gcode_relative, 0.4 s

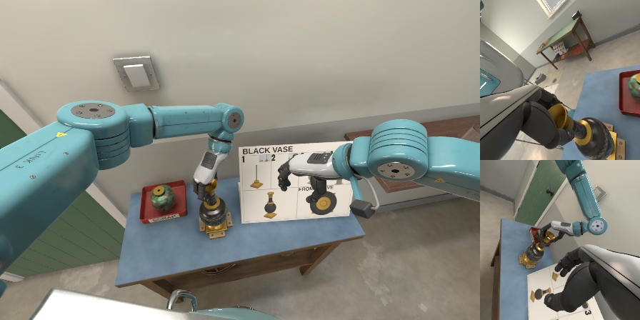R 385 -82 1084, 0 0 -100, 51 86 0, 46, tips 15 17 124, 24 77 125, 6 78 126. L 427 154 974, -1 -1 -100, 95 -30 -1, 28, tips 17 -25 124, 25 -67 126, 5 -68 125. Base. Camera 108 11 1494, 65 10 -76, 15 -99 0

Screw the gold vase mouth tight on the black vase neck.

T1 G91 G1 X0.0 Y0.0 Z0.0 A0.0 B0.0 C0.0 S46.0
T2 G91 G1 X0.7 Y0.7 Z-0.5 A0.2 B-0.2 C4.1 S37.9
T2 M100 (thumb) -0.6 7.0 0.3
T2 M100 (index) 0.5 -8.8 0.1
T2 M100 (middle) 0.2 -7.1 0.3
